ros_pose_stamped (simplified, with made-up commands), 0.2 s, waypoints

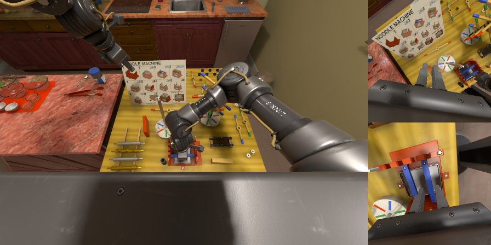R 303 9 93, 0 0 -100, -100 -3 0, 26. L 568 224 428, 35 -17 -92, -70 -70 -13, 12. Base. Head 0 60. Camera 117 0 753, 50 0 -87, 0 -100 0
right_pose: {position: {x: 0.3033, y: 0.0085, z: 0.0929}, orientation: {x: -0.717, y: 0.697, z: -0.001, w: 0.000}}
right_gripper: {position: 0.0258}
left_pose: {position: {x: 0.5680, y: 0.2237, z: 0.4282}, orientation: {x: 0.900, y: -0.389, z: 0.198, w: 0.012}}
left_gripper: {position: 0.0121}
base: {forward: 0.0000, left: 0.0000, turn_left: 0.000}
head: {pan: -0.001, tilt: 1.048}

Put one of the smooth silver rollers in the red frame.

right_pose: {position: {x: 0.3028, y: 0.0083, z: 0.1163}, orientation: {x: -0.717, y: 0.697, z: 0.000, w: -0.001}}
left_pose: {position: {x: 0.5680, y: 0.2238, z: 0.4282}, orientation: {x: 0.900, y: -0.389, z: 0.198, w: 0.012}}
base: {forward: -0.0001, left: 0.0000, turn_left: 0.000}
head: {pan: 0.001, tilt: 1.048}
